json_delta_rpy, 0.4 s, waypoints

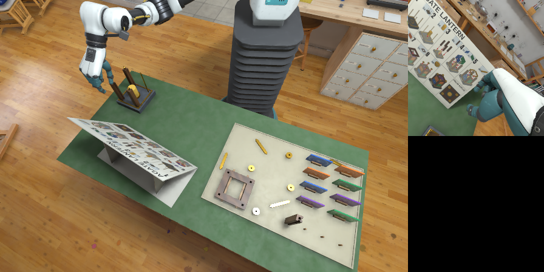R 487 -623 270, 3 -5 -100, 97 -23 4, 19, tips 15 23 124, 15 70 126, 6 43 74, -10 40 66, -21 39 60. Base. Camera 958 -191 823, -46 -8 -88, -10 99 -4

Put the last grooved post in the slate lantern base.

{"arm": {"position": {"x": 1.5, "y": 0.3, "z": -0.5}, "rotation": {"roll": -0.1, "pitch": 0.1, "yaw": 0.0}, "grip": 0.19, "thumb": {"thumb_x": 0.1, "thumb_y": 0.1, "thumb_z": 0.0}, "index": {"index_x": 0.2, "index_y": -0.1, "index_z": -0.1}, "middle": {"middle_x": -0.1, "middle_y": 0.1, "middle_z": 0.1}, "ring": {"ring_x": -0.1, "ring_y": 0.0, "ring_z": -0.3}, "little": {"little_x": 0.2, "little_y": 0.0, "little_z": 0.1}}, "base": {"forward": 40.6, "left": 31.2, "turn_left": 12.0}}
